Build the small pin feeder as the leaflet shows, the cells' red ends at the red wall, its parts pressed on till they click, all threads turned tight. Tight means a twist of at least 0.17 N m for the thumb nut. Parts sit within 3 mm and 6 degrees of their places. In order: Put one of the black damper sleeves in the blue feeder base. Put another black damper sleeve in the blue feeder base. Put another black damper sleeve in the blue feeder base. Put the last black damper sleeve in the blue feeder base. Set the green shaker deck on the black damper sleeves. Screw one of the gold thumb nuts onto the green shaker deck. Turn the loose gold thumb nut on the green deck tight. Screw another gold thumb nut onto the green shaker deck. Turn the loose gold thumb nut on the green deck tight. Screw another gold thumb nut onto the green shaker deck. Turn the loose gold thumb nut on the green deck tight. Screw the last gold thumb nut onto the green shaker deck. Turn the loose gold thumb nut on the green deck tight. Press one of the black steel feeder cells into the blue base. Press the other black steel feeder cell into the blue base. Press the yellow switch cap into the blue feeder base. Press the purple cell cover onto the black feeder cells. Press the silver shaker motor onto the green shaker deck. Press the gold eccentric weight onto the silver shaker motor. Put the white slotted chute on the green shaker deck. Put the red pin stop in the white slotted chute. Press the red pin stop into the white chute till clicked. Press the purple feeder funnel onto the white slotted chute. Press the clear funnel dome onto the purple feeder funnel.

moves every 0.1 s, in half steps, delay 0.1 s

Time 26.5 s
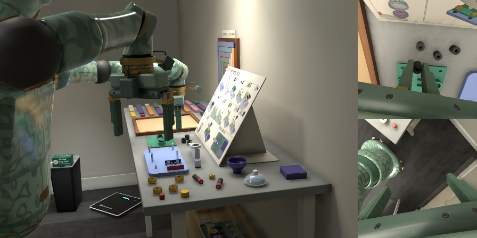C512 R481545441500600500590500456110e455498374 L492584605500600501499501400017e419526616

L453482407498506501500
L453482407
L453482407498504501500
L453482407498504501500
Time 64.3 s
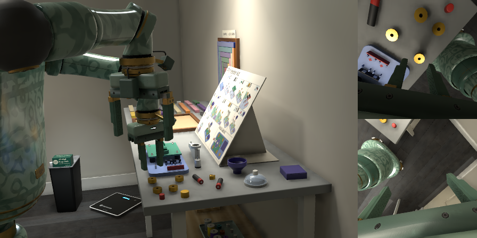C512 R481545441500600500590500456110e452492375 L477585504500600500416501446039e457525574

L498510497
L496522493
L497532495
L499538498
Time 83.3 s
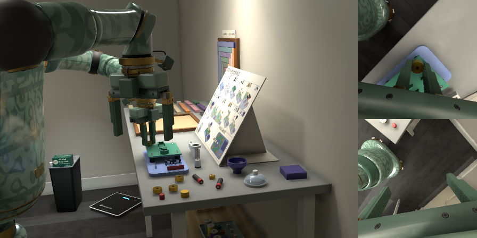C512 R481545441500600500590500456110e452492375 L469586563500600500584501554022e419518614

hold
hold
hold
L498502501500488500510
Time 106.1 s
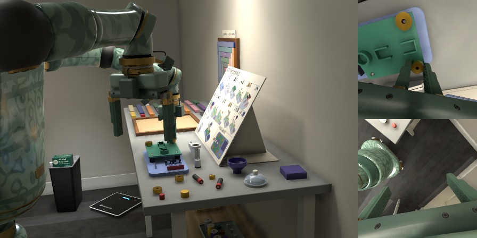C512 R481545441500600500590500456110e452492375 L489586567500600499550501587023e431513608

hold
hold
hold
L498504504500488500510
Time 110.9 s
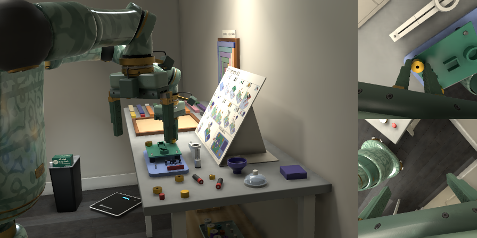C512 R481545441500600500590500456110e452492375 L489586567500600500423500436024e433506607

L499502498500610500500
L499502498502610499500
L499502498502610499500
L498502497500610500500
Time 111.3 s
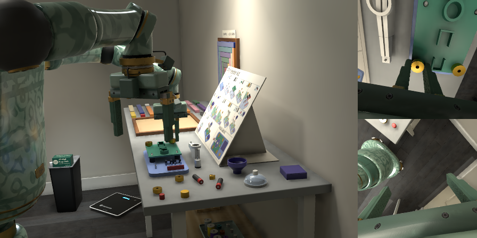C512 R481545441500600500590500456110e452492375 L489586567500600500401501513024e432509608

L498502497500610500500e500504500
L496502498500610500500
L496502498501610502500
L496502498501610502500
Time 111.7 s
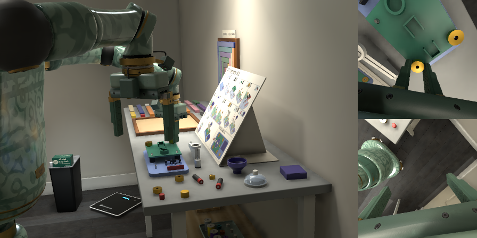C512 R482545441500600500590500456110e452492375 L489586567500600499443501582024e432510608

L495502499501610502500
L495502499501610502500
L496502500501610502500e500504500
L496502500501610502500
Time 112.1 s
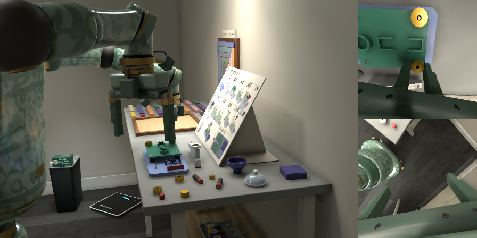C512 R482545441500600500590500456110e452492375 L489586566500600499523501597024e431512608

L496502500501604502500
L496502500501564502500
L496502500503522501500
hold
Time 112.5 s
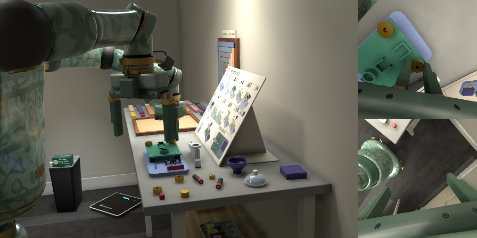C512 R481545441500600500590500456110e452492375 L489586566500600500566500575024e431513608

L497502502500500500500
hold
hold
L497502502501486502510
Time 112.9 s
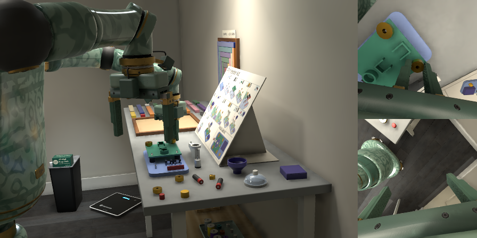C512 R481545441500600500590500456110e452492375 L489586566500600499567501574024e431513608

L497502502500468500505
L497502502500436500500
L497500499500406500500
L499498498500392500500e503488498
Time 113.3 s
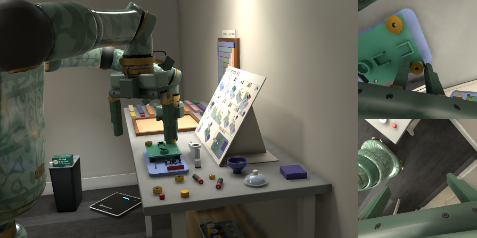C512 R481545441500600500590500456110e452492375 L489586567500600499527501596029e431513608

L499498498500390500500
L500498500500390500500
L498500501500390500500
L500498500500390500500e503486501
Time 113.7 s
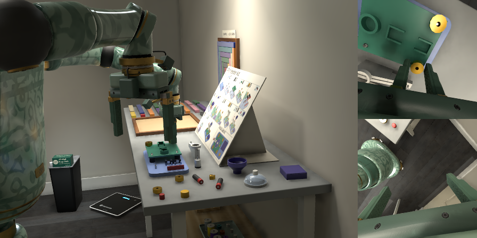C512 R481545441500600500590500456110e452492375 L489586567500600499447501585029e432511608

L500498500500390500500
L499498498500390500500
L499498498500390500500
L500498500500390500500
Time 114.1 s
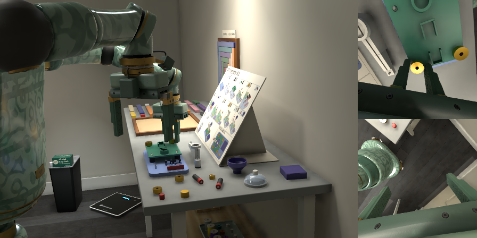C512 R481545441500600500590500456110e452492375 L489586567500600499402500518029e432509607

L498500501500390500500
L497500499500392500500e503486498
L499498498500390500500
L500498500500390500500
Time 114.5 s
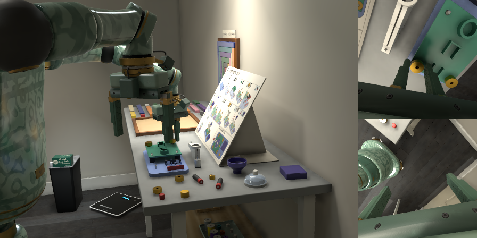C512 R481545441500600500590500456110e452492375 L489586567500600500421500439029e433506607

L500500500500390500500
L500500500500390500500
L500498500500390500500e503484498
L499498498499390498500
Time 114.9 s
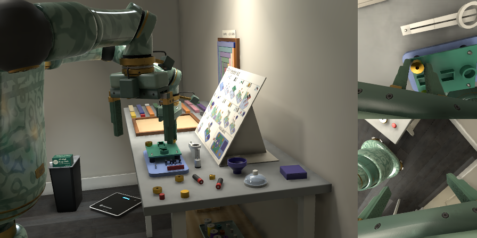C512 R481545441500600500590500456110e452492375 L489586567500600500492500400029e434504606

L499498498499390498500
L498498501500390500500
L498498501500390500500
L499498498500392500500e507484493
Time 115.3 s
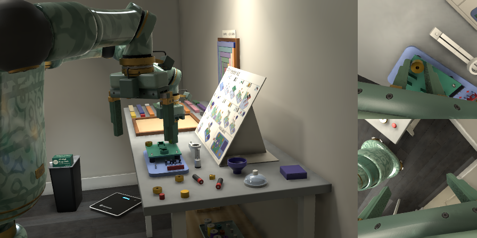C512 R481545441500600500590500456110e452492375 L489586567500600501568500427029e434502606

L499498498500398500500
L500500500500436500500
L500500500
hold
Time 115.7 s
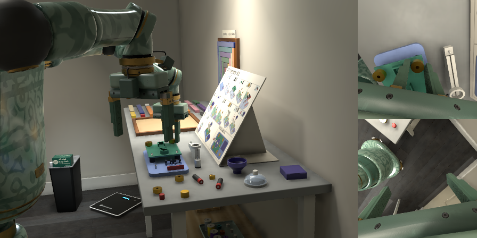C512 R481545441500600500590500456110e452492375 L489586567499600501595501467029e436500605

L498498501499500498500
hold
L497500499500500500500
L499500498
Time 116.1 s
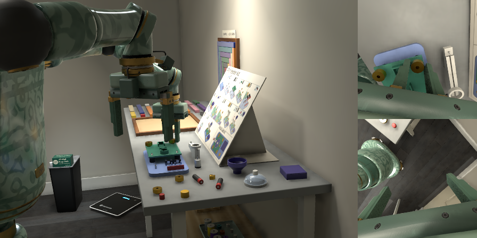C512 R481545441500600500590500456110e452492375 L489586567500600500595500468029e435500605

L500498500500502500471
L500498500500512500500
L498500501500530500500
L498500501500562500500
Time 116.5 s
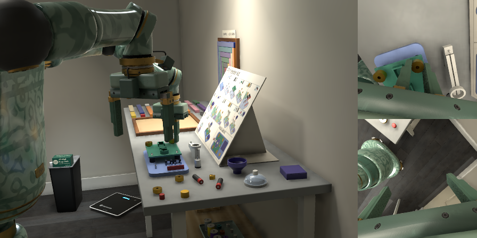C512 R481545441500600500590500456110e452492375 L489586567500600500591500457022e435500605

L498500501500592500500
L500502500500608500500
L500502500502610499500e502508499
L500502500502610499500
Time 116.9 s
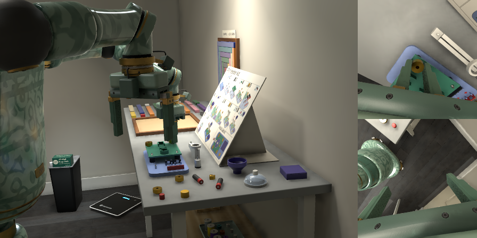C512 R481545441500600500590500456110e452492375 L489586567500600500537500407022e434503606

L500502500501610502500
L500502500501610502500
L500502500500610500500
L500502500502610499500
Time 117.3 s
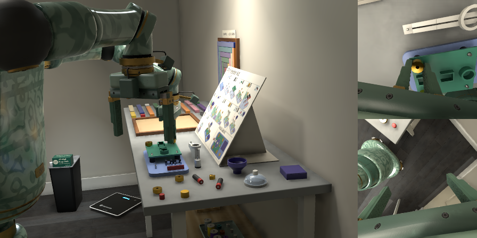C512 R481545441500600500590500456110e452492375 L489586567500600500456500410022e433505607

L499502498502610499500
L499502498500610500500e500506500
L499502498500610500500
L499502498502610499500
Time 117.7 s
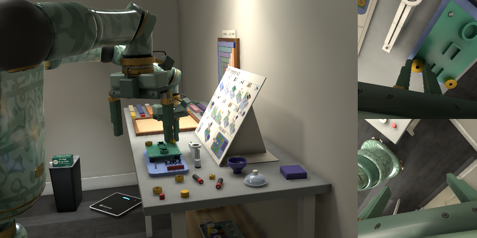C512 R481545441500600500590500456110e452492375 L489586567500600499404500472022e432507607

L499502498502610499500
L499502498500610500500
L497502499500610500500
L496502498500610500500e500504500
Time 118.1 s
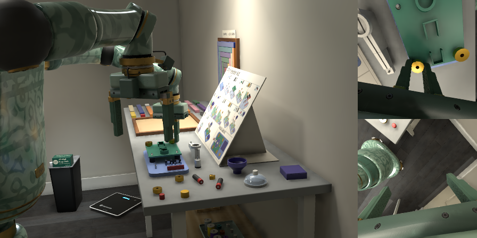C512 R481545441500600500590500456110e452492375 L489586567500600499415501552022e432510608

L496502498501610502500
L496502498501610502500
L497502499500610500500
L496502500500610500500
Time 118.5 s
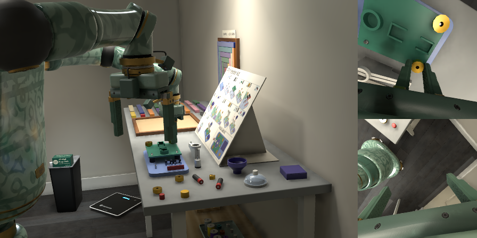C512 R481545441500600500590500456110e452492375 L489586567500600499481501598022e432511608

L496502500501610502500
L496502500501610502500e500504500
L496502500501604502500
L496502500501564502500
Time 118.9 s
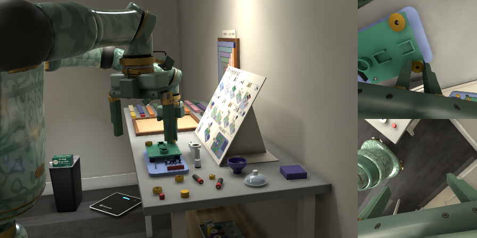C512 R481545441500600500590500456110e452492375 L489586566500600499559501581022e431513608

L496502500501522502500
hold
hold
L497502502500488500510
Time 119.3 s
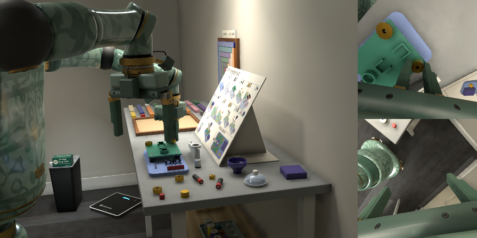C512 R481545441500600500590500456110e452492375 L489586566500600499566501575022e431513608

L497502502500468500506
L497502499501432502500
L499500498500400500500
L500498500500384500500e503484501
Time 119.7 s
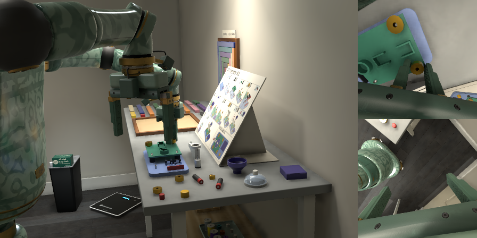C512 R481545441500600500590500456110e452492375 L489587566500600499525501597028e431513608

L498498501500380500500
L500498500500382500500
L499498498500382500500
L499498498500382500500
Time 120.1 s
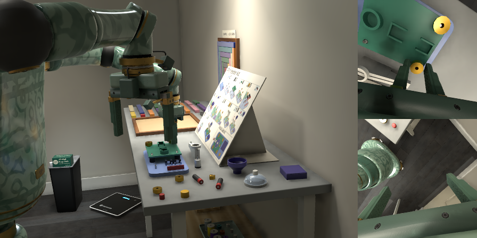C512 R481545441500600500590500456110e452492375 L489586567500600499440501580028e432510608

L500498500500382500500
L500500500500382500500e503486498
L499500498500380500500
L499498498500380500500
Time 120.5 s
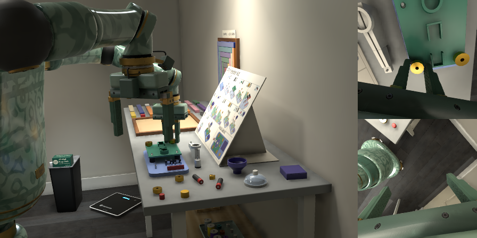C512 R481545441500600500590500456110e452492375 L489586567500600500400500502028e433508607

L498498501500382500500
L500498500500382500500
L499498498500382500500e505486497
L499498498500382500500
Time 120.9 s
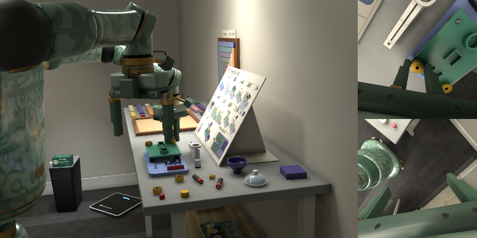C512 R481545441500600500590500456110e452492375 L489586567500600500436500423028e433506607

L500498500499382498500
L500500500499380498500
L498500501500380500500e505484497
L500498500500382500500
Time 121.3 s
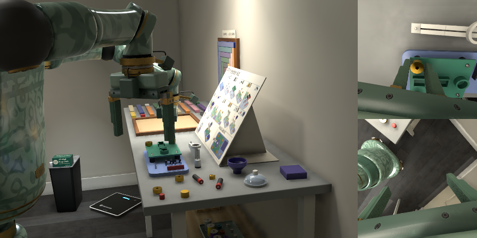C512 R481545441500600500590500456110e452492375 L489586567500600500520500402028e434503606

L499498498500382500500
L497498499500382500500
L497498499499382498500
L500500500499382498500e504484495
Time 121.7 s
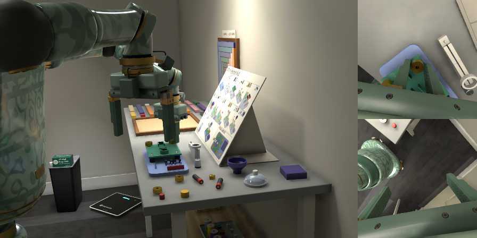C512 R481545441500600500590500456110e452492375 L489586567500600501589500455028e435501605

L500498500500390500500
L500498500500432500500
L499500498500476500500
hold
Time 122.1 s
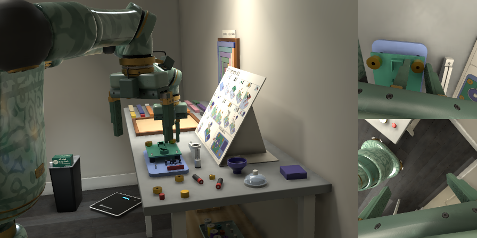C512 R481545441500600500590500456110e452492375 L489586567499600500600501506028e436499604

hold
L498498501499514498472
L498498501500530500500
L498500501500566500500
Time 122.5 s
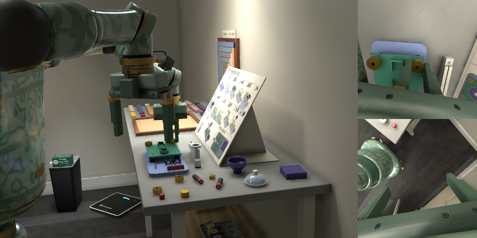C512 R481545441500600500590500456110e452492375 L489586567500600500600500496022e436499605

L500500500500600500500
L500502500500616500500
L500502500500618500500e500508500
L501502502500618500500
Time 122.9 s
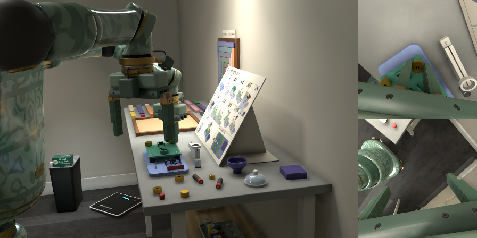C512 R481545441500600500590500456110e452492375 L488586567500600500565500424022e435502606

L501502502500620500500
L500502500502620499500
L502502499502618499500
L502502499503618501500
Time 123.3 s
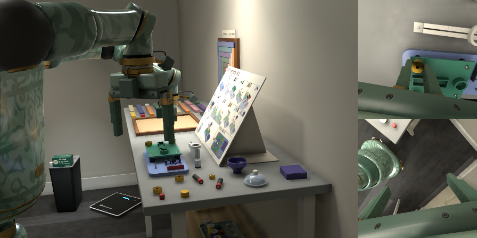C512 R481545441500600500590500456110e452492375 L488586567500600500481500402022e433505607

L502502499503618501500
L502502499500620500500e498508501
L501502497500620500500
L501502497500618500500
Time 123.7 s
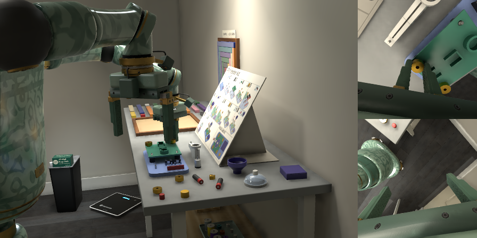C512 R481545441500600500590500456110e452492375 L489586567500600500411500454022e433507607

L501502497500618500500
L501502497500618500500
L498502497500618500500e500506500
L498502497500620500500
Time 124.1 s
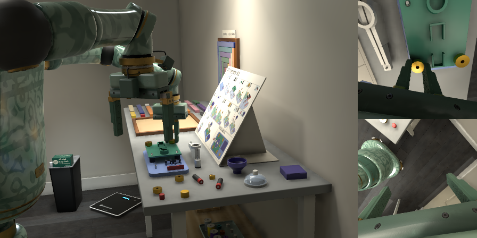C512 R481545441500600500590500456110e452492375 L489586567500600500408501540022e432509607

L498502497500620500500
L496502498501618502500
L496502498501618502500
L496502498501618502500
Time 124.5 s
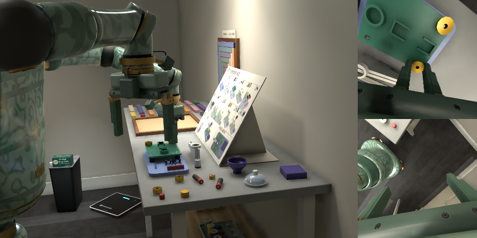C512 R482545441500600500590500456110e452492375 L489586567500600499474501597022e432512608

L497502499501618502500e500506500
L496502500501620502500
L496502500501612502500
L496502500500568500500
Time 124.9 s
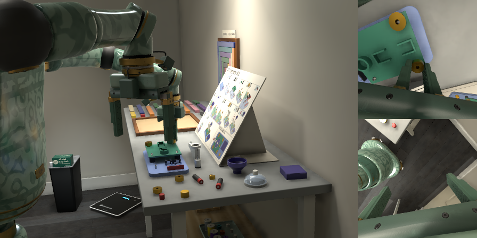C512 R481545441500600500590500456110e452492375 L489586566500600499558501582022e431513608

L497502502500524500500
hold
hold
L497502502500498500510
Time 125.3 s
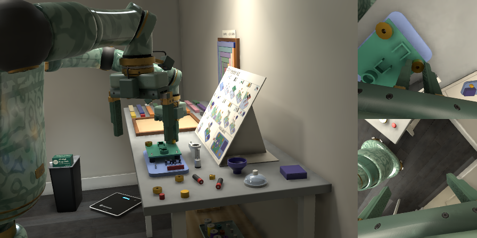C512 R481545441500600500590500456110e452492375 L489586566500600499567501575022e431514608

L497502502501498502506
hold
L499500498502500499500
L499500498502498499500
